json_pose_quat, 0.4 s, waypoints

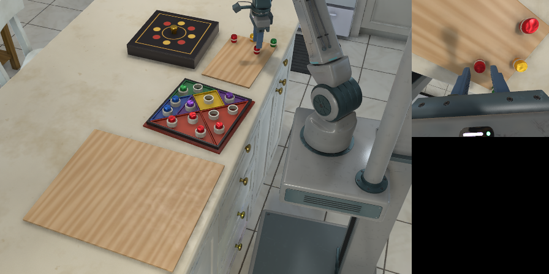R 354 -409 57, 1 0 -100, 41 -91 0, 37. Base. Camera 142 1175 1096, 18 -70 -69, -97 -25 0
{"arm": {"position": [0.354, -0.409, 0.057], "rotation": [0.001, -0.977, -0.211, -0.004], "gripper": 0.037}, "base": [0.000, 0.000, 0.000]}

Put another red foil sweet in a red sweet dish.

{"arm": {"position": [0.354, -0.408, 0.037], "rotation": [0.000, -0.977, -0.211, -0.005]}}
